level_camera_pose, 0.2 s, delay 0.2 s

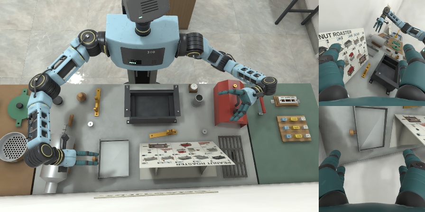R -259 958 99, 41 91 2, 91 -41 4, 112, tips 19 -66 131, 19 66 131, -19 66 131, -19 -66 131. L 377 870 333, -89 7 -44, -44 -33 84, 112, tips 19 66 131, 19 -66 131, -19 -66 131, -19 66 131. Base. Camera 2026, 7 93 35, 100 -8 0
R435739275541591502591459504112t500500500i500500500m500500500r500500500 L594718333411507456456467584112t500500500i500500500m500500500r500500500 B500500500

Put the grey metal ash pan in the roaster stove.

R435739276541591502591459504112 L594717334411507456456468584112 B511500506
